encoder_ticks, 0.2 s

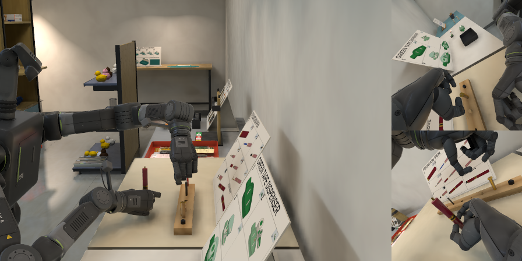R joints 51 42 -60 125 -160 35 -62, 471 27 50, 5 95 -29, 100 -6 -3, 2, tips 18 34 106, 19 58 107, 7 45 63, -10 43 56, -22 41 51. L joints 105 11 -82 65 110 -66 -30, 579 -73 119, 0 -4 -100, -15 99 -4, 15, tips 17 -26 107, 17 -68 108, 6 -43 74, -10 -40 66, -21 -39 59. Torso joints 175. Base. Camera 672 -1421 582, -3 98 -22, 100 3 -1
2624,2521,1369,3469,228,2448,1344,2,18,34,106,19,58,107,7,45,63,-10,43,56,-22,41,51,3245,2178,1116,2782,3302,1301,1703,15,17,-26,107,17,-68,108,6,-43,74,-10,-40,66,-21,-39,59,175,0,0,2048

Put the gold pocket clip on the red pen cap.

2621,2521,1368,3467,227,2447,1344,0,20,54,95,23,39,94,7,45,63,-11,42,56,-21,41,51,3219,2134,1107,2701,3320,1304,1616,15,17,-26,107,17,-69,108,6,-43,73,-10,-40,66,-22,-39,59,175,0,0,2048
